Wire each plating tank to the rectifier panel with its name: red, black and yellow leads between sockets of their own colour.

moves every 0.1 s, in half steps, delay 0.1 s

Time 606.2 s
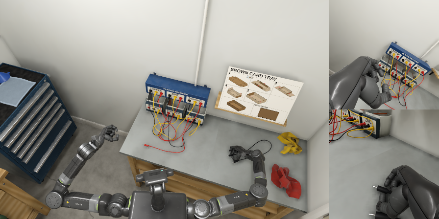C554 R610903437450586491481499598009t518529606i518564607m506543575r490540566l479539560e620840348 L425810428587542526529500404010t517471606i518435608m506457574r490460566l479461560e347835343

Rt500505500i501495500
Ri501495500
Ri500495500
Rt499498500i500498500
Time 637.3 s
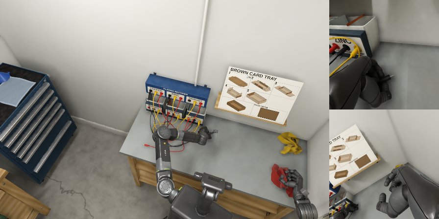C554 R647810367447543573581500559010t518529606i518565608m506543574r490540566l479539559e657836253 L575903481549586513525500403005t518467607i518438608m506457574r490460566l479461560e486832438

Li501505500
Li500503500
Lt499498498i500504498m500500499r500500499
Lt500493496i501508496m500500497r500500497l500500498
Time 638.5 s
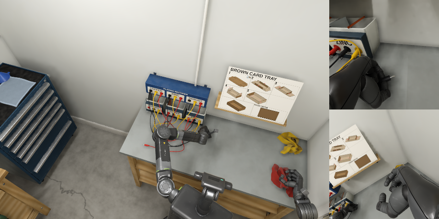C554 R647810367447543573581500559010t518529606i518565608m506543574r490540566l479539559e657836253 L575901481549587512524500403000t518465606i518443608m506457567r491460560l479460554e486831438

L481440464502490493500i501505498m500500497r500499498l500499498
L473434449502488490500m500499498r500499498
L469430442503486489500l500499499
L468430437504484486500t501494497i501507496m500498499r500499499l500499499e464472487
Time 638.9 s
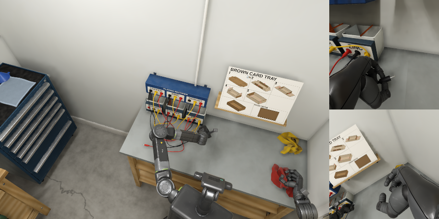C554 R647810367447543573581500559010t518529606i518565608m506543574r490540566l479539559e657835253 L572890475551584516529500404001t518466606i519443608m506457564r490459558l479460552e480826436

L469430439505484488500t501493497i501508496
L471428438505484488500t501491496i501509495r500498499l500499499
L471434440505486488500t501490495
L472438445505486488500t501489495i502510494
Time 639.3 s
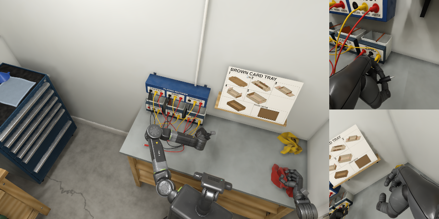C554 R647810367447543573581500559010t518529606i518565608m506543574r490540566l479539559e657835253 L566876463556579524539500408002t518465606i518443608m506455563r490458556l478458551e473821434

L476448455505488490500r499499500
L482460465503492495500e493480493
L490476480502496496500
Lt501492496i502509495
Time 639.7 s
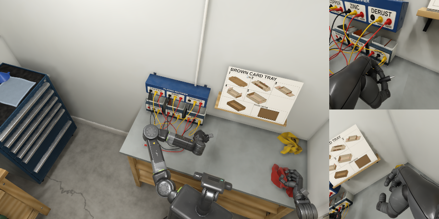C554 R647810367447543573581500559010t518529606i518565608m506543574r490540566l479539559e657835253 L562866454559574531546500411001t517465605i518443608m506455563r490457556l478458551e470818432

Lt501495498i501505497r500500499
Lt501496498
hold
hold
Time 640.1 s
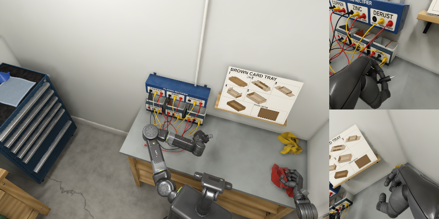C554 R647810367447543573581500559010t518529606i518565608m506543574r490540566l479539559e657835253 L562865453560574532547500412002t518465606i518443608m506455563r490457556l478458551e470817432

hold
L500500500
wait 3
L490494507497494503500t501495498i501506497
L479486519493486504500t501493497i502507496
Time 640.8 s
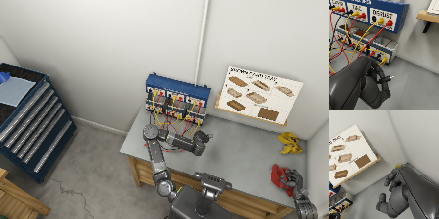C554 R647810367447543573581500559010t518529606i518565608m506543574r490540566l479539559e657835253 L562865453560574532547500412002t518465606i518443608m506455563r490457555l478458551e470818432

L463474533487476504500
L446464548483468505500i501507496
L429452564477458504500e475480485
L415442579471450504500e481478485
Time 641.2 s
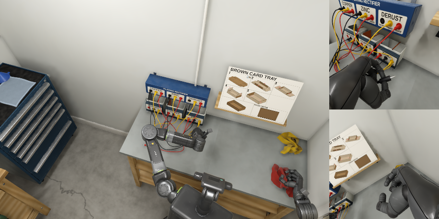C554 R647810367447543573581500559010t518529606i518565608m506543574r490540566l479539559e657835253 L556861459553578534559495419002t518465606i519443608m506455563r490457555l478458551e468816431

L409438587467446502500e485478486
L410438589467446500500t501491496i502509495e496484493
L414442590470450497500t501490495i502510494e506488497
L426450591473456494500t501488494i502512493e518486502
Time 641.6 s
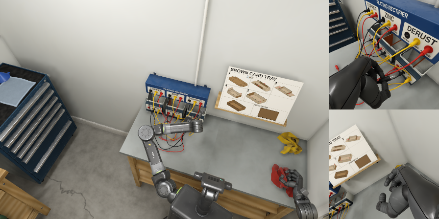C554 R647810367447543573581500559010t518529606i518565608m506543574r490540566l479539559e657835253 L539850475540585533582482446002t518465606i518443607m506455563r490457555l478458551e465812428

L454472590482468495500t502486493i503513492e534486507
L481490584489478497500t502485492i501514491
L503508575t503485492i499515491
L513512566i502515491
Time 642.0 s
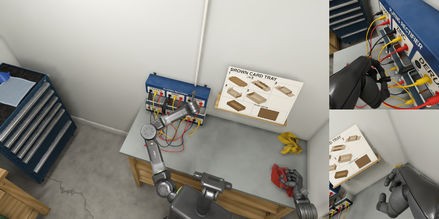C554 R647810367447543573581500559010t518529606i518565608m506543574r490540566l479539559e657835253 L529844493536589529591473470001t517465605i519443607m506455563r490457555l478458551e470810429

L514512552
L511510536
L506504519
Lt503489494i501511493
